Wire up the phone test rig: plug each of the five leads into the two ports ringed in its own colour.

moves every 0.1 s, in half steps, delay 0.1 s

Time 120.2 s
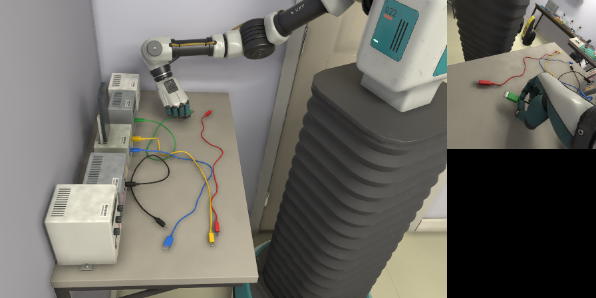C540 R487692514514598510554501416000t518537606i519552608m506544565r490542557l478542552e541628529

hold
hold
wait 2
R500482496502508501500
R499468490504518502500
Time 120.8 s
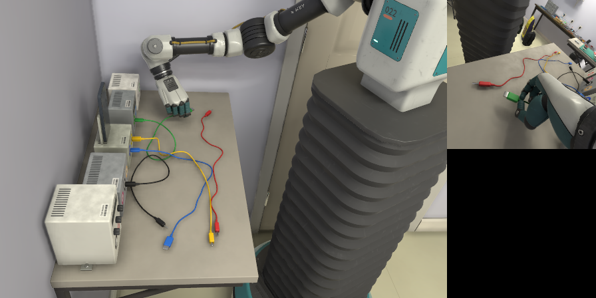C540 R487691514514598510554500416000t518537606i519552608m506544565r490542557l478542552e541628530

R497458489507528504500
R499458486511534506500
R498460483512536507500
R497468480513536505500
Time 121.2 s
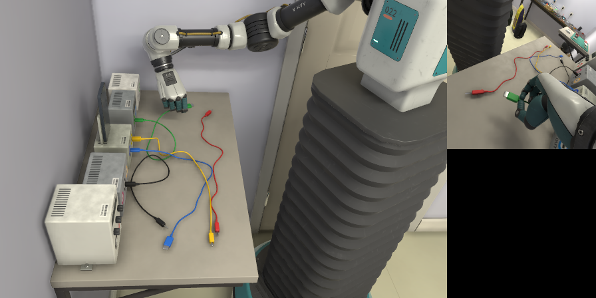C540 R486684512514598512538506408000t518537606i519552608m506544565r490542557l478542552e545626538

R494474481516536504500
R494478481517536502500
R494478481517536502500
R496480482517534502500
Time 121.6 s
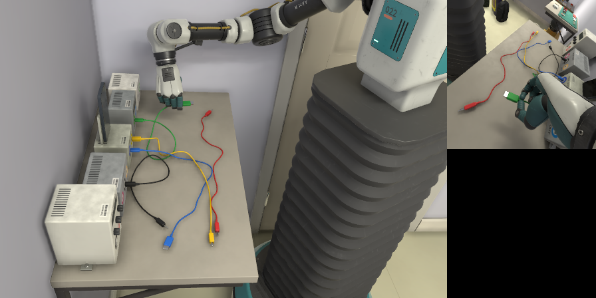C540 R485679508515597520513518402000t518537606i519552608m506544565r490542557l478542552e548625543

R496482482518534501500
R496482482519536499500
R494482481517536498500
R493482483516536500500
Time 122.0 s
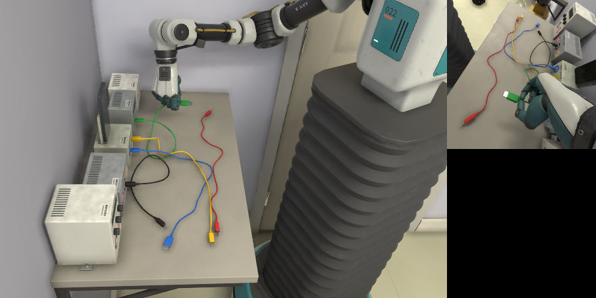C540 R484676505521594527488530405000t518537606i519552608m506544565r490542557l478542552e549627541

R495484484514536499500
R496484486512536499500
R498484487509538500500
R497484489508538502500
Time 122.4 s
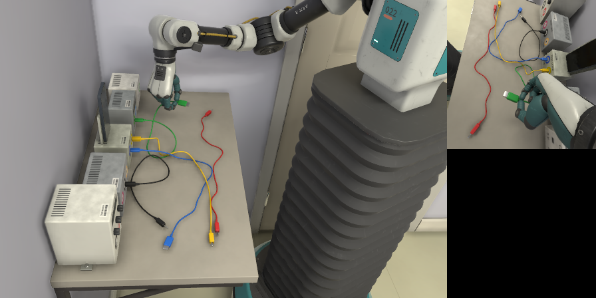C540 R483673502529591530465540415000t518537606i519552608m506544565r490542557l478542552e549629537

R496486491505538503500
R498486492503538504500
R498488495502538505500
R497488496502538508500
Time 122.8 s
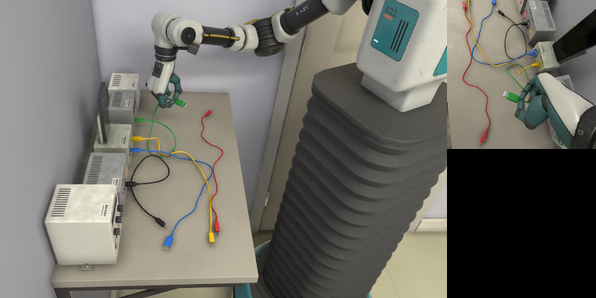C540 R482670500536590524442542430000t518537606i519552608m506544565r490542557l478542552e550630537

R496488498503538511500
R498488499502538513500
R500490500501536514500
R500492500501536514500
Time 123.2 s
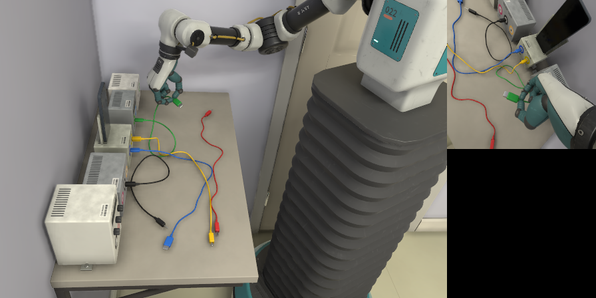C540 R481668499535592516422538450000t518537606i519552608m506544565r490542557l478542552e553630541

R500492500503536515500
R500492500503536515500
R499492502501536514500
R501492503502536513500
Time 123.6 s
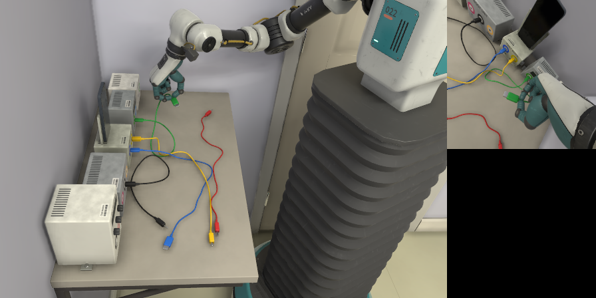C540 R481667500527596508407528476000t518537606i519552608m506544565r490542557l478542552e558631543

R500494504502536513500
R500494504502538513500
R500494504501538512500
R500494504501536512500
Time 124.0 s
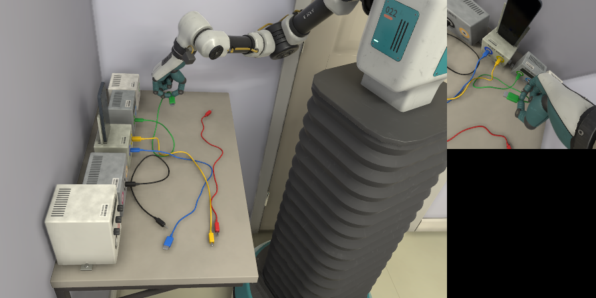C540 R480666501520598503402520499000t518537606i519552608m506544565r490542557l478542552e561634541

R499496506499536511500
R499496506497538510500
R498496508497538510500
R498496508496538512500
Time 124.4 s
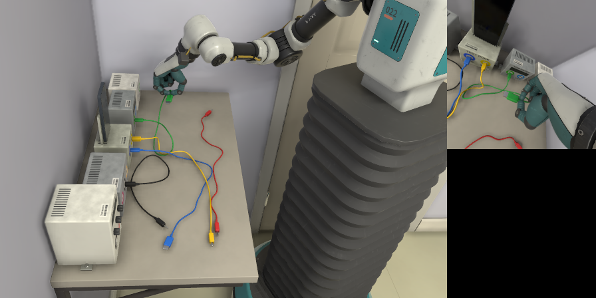C540 R479666502513599497404513526000t518537606i519552608m506544565r490542557l478542552e564638537

R500498509495536513500
R500500509493536512500
R499498511492536514500
R500498513492534514500
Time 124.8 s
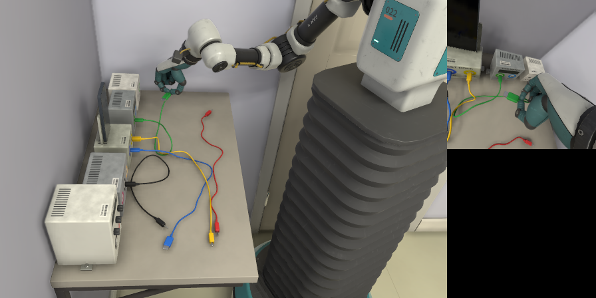C540 R479666504502600491414506550000t518537606i519552608m506544565r490542557l478542552e566640534

R500502513492534514500
R499502515492534514500
R499504520494536515500
R498506524496536516500
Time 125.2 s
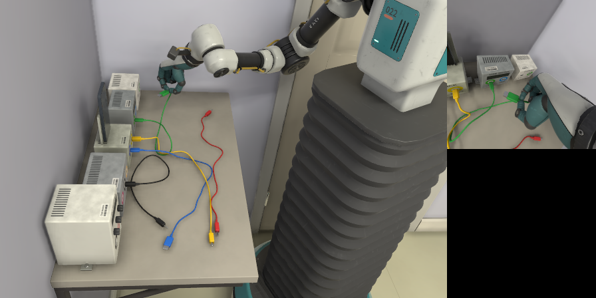C540 R478666507489598486429502570000t518537606i519552608m506544565r490542557l478542552e569642534

R498510529496536516500
R498512533495536513500
R498514542496536512500
R495518552497538510500
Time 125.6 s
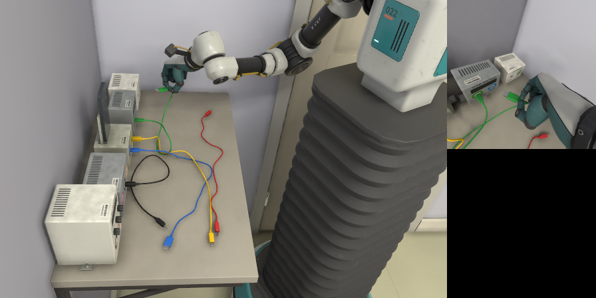C540 R477669514475596488449498586000t518537606i519552608m506544565r490542557l478542552e571642534

R495526563496538507500
R495534572495540504500
R493542580495540504500
R489546580495536504500
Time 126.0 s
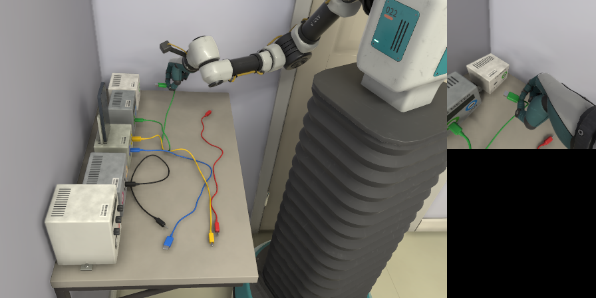C540 R475676529466594494479499598000t518537606i519552608m506544565r490542557l478542552e570638540

R480550571496528503500
R472552556497522501500t500504498
R466542529500512500500
R467526507502504496500m500500501r500500501l501499501
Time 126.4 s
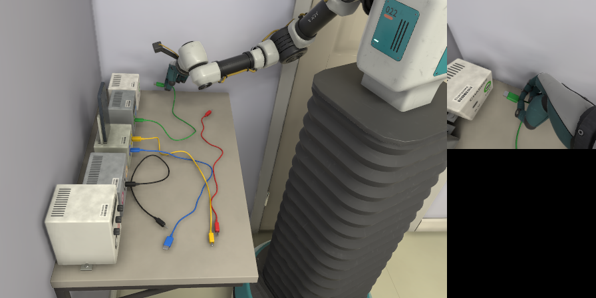C540 R471686543464593497497502600000t518537606i519552608m506544565r490542557l478542552e567637541

R477510497t501505498
R493500496501500498500t501506497i501495497l501500500
R501498498t500504498i500496498m500500499r500500499
hold
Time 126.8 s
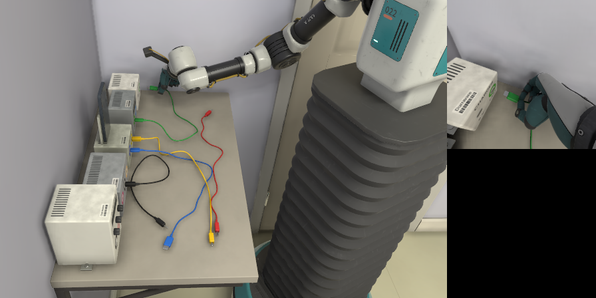C540 R466690544466594499499501600000t518537606i520552608m506544566r490542558l479541553e562638535

hold
Ri501496498
hold
hold
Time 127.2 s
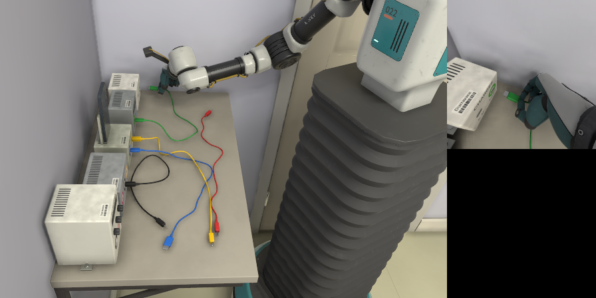C540 R466690544466594499499501600000t517537606i519552608m506544565r490542558l479541552e562638535

R499496497
hold
hold
hold
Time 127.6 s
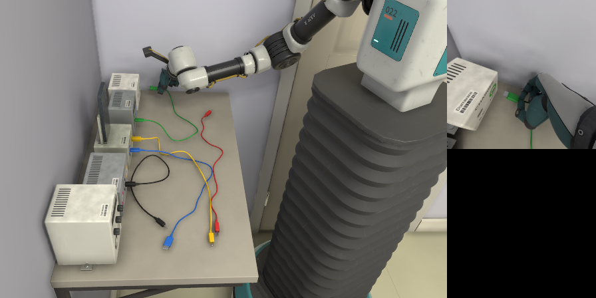C540 R466690544466594499499501600000t517537606i519552608m506544565r490542558l479541552e562638535

R488494498501500489500
R475490496501498478500
R470488493502498476500
R474492493502498479500
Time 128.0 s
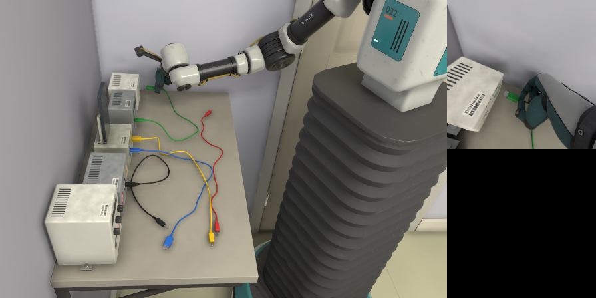C540 R463689543475597499498501600000t517537606i519552608m506544565r490542558l479541552e557638531

R484494496
R492494498500500496500
R499498502
R499498502
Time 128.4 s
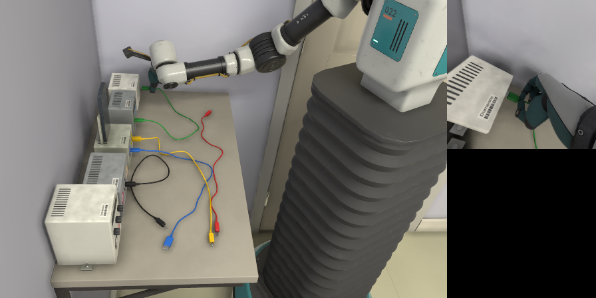C540 R460689543483599499498500600000t517537606i519552608m506544565r490542558l479541552e550637525

R500496500
hold
R500492496
R500492496
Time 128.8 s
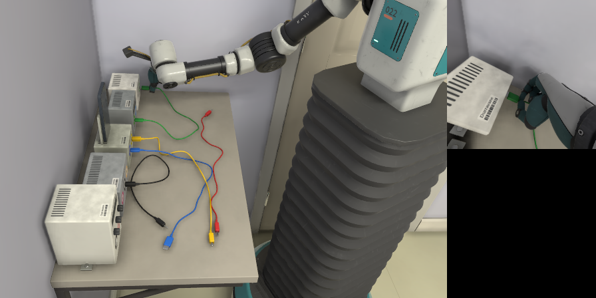C540 R459689543483599499498500600000t517537606i519552608m506544565r490542558l479541552e550636525

hold
R498498499t501505498
R494498499t501504498
R490496497
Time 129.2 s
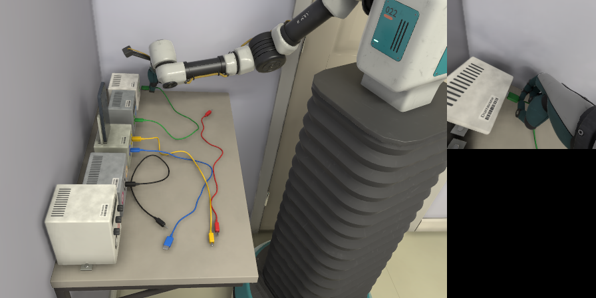C540 R459688543483599499498500600000t517537606i519552608m506544565r490542558l479541552e549636525

Rt502505498i501495497
Rt502506497i501494496m500500499r500501499l500500499
Rt502507497i501493496
Rt502508496m500501498
R495496497t503510495i502491494r500500499
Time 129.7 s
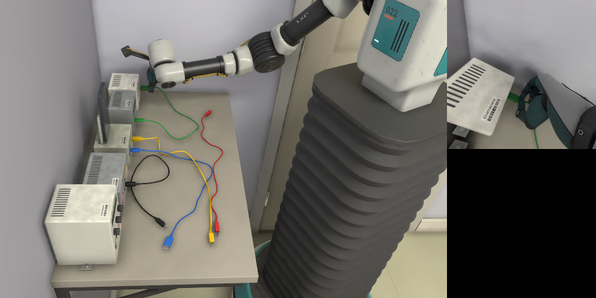C540 R458688543483598499498500600000t516537606i519552608m506544564r490543557l478541552e548636524

R493496496t503513493i503488492
R488496496
R486496497l500501499
R484494496
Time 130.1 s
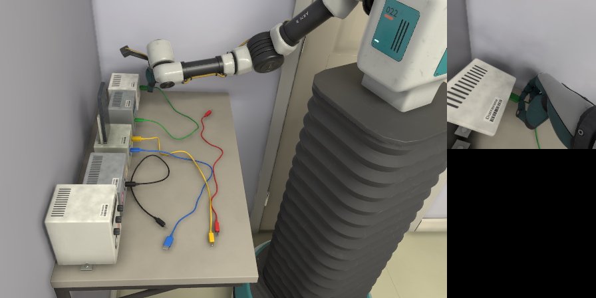C540 R457688543483599499498500600000t516538606i519552608m506545563r490543556l478541551e548636523

R485494494
R480494494i503487492
hold
hold
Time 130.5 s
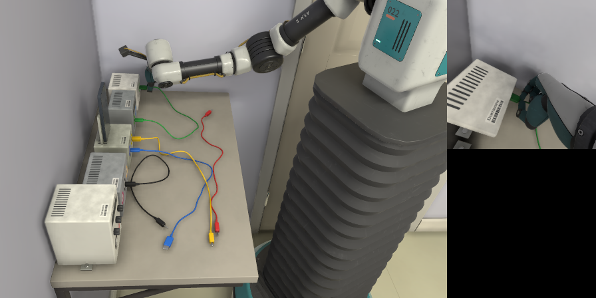C540 R457688543483599499498500600000t515538606i519552608m506545563r490543556l478542551e546635522

R490498497
R496498498
R498498499
hold
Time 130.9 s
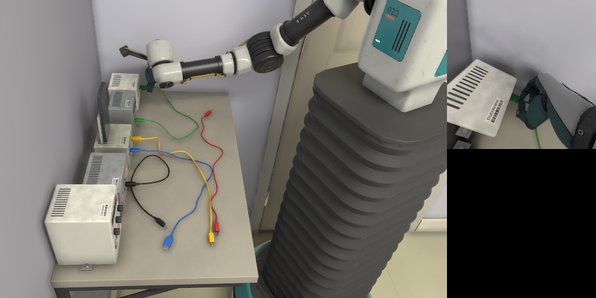C540 R457688543483598499498500600000t516538606i519552608m506545563r490543556l478542551e547636522

hold
R497498496
R502494496t503509494i502492494m500500502r500499502l500499501
R507478495499498502500t502500499i500504498m500499507r500499504l501498505
R516458491500496504500t502493500i499511499m500499507r500499506l501498506
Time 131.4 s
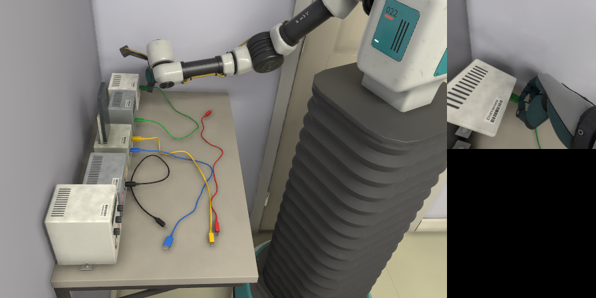C540 R457688543482598499498500600000t516537607i519552608m506545563r490542556l478542551e548636523

R530452478501488512500t501491502i499511500r500499505l501498507
R543458462499480520500t500492502m500500502r500500502
R545472454497476523500t499497500m500500502r500500502
R542480452496474525500t500500499m500499504r500500502l500500501
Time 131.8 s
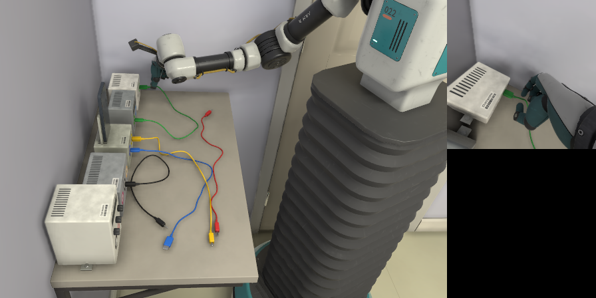C540 R462680538475597497490500599009t518530608i518563608m506544570r490541563l479539558e557637533

R536490454496474525500
R535496455494476524500r500500502
R532500458494480520500
R526500464493482517500r500499501
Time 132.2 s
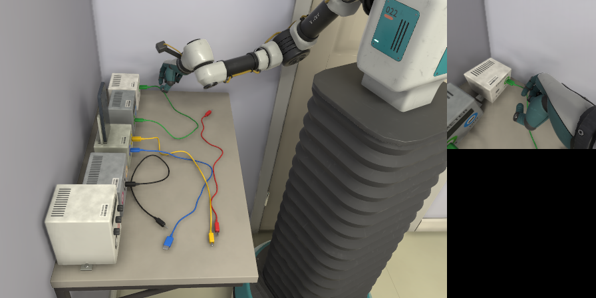C540 R470678529459590488472500596009t518530607i518564608m506543574r490541565l478539559e571638541

R516498479r500499501
R507498492498496504500
hold
hold
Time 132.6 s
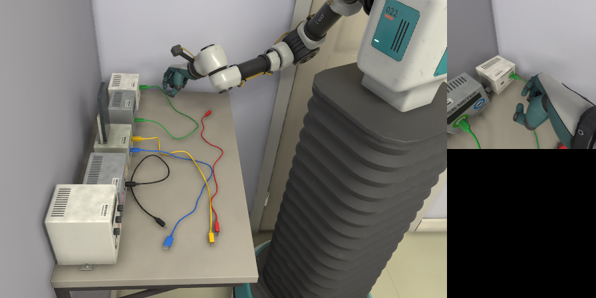C540 R473678524453587482464500593009t518530607i518564608m506543574r490540566l478539559e577638544

hold
R499496497
hold
R496496498
hold
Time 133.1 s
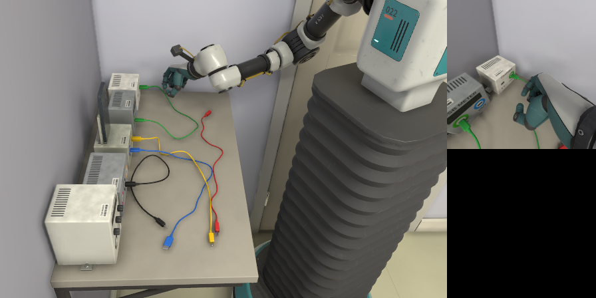C540 R473678524453587482464500593009t518530607i518564608m506543574r490540566l478539559e577638544

R499498497
hold
hold
B499501503
B496504514
